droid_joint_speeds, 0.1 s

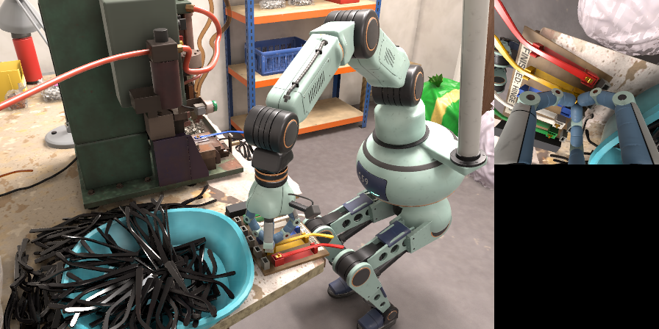R joints -32 39 60 -8 68 35, 547 321 30, 0 0 -100, 100 -2 0, 5, tips 0 -11 132, 9 5 132, -9 5 132. Torso joints 50. Base. Camera 848 926 593, -34 -80 -49, -92 40 -3

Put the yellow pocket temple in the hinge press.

[0.00, 0.00, 0.02, 0.00, -0.03, 0.00, 1.00, 0.000, 0.000, 0.000, 0.000, 0.000, 0.000, 0.000, 0.000, 0.000, 0.000, 0.000, 0.000, 0.00]
